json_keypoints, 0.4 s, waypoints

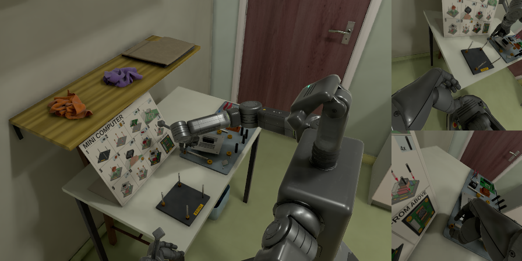R 587 -219 41, 16 0 -99, 1 -100 0, 11, tips 15 28 124, 15 65 126, 7 43 74, -10 40 66, -21 39 60. L 332 255 95, -42 -66 -62, -90 23 37, 20, tips 15 -29 124, 21 -64 125, 4 -64 125, -12 -65 122, -27 -67 109. Base. Camera 43 653 990, 37 -67 -64, -87 -49 0
{"right": {"points": [567.9, -219.2, 159.5, 586.4, -203.7, 40.9, 586.8, -234.5, 40.9], "thumb": [14.7, 28.4, 124.4], "index": [15.1, 65.0, 125.6], "middle": [6.7, 43.3, 73.8], "ring": [-10.2, 39.9, 65.9], "little": [-21.5, 38.9, 59.7]}, "left": {"points": [383.2, 334.2, 169.8, 314.6, 260.0, 102.2, 350.2, 251.0, 87.5], "thumb": [15.3, -29.3, 124.3], "index": [20.9, -64.0, 125.1], "middle": [4.1, -63.9, 125.5], "ring": [-12.4, -64.8, 121.7], "little": [-27.4, -66.9, 109.1]}, "base": [0.0, 0.0, 0.000]}

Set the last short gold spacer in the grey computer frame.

{"right": {"points": [567.5, -219.2, 138.2, 586.0, -204.0, 19.6, 586.3, -234.3, 19.6], "thumb": [14.8, 28.8, 123.7], "index": [15.0, 65.2, 125.6], "middle": [6.6, 43.3, 73.8], "ring": [-10.3, 40.4, 65.3], "little": [-21.2, 38.9, 59.7]}, "left": {"points": [383.5, 334.2, 170.0, 314.9, 259.9, 102.4, 350.4, 251.0, 87.7], "thumb": [15.3, -29.5, 124.3], "index": [20.9, -63.7, 125.6], "middle": [4.1, -63.8, 125.5], "ring": [-12.4, -65.3, 121.7], "little": [-27.3, -66.7, 109.0]}, "base": [0.1, -0.1, 0.000]}
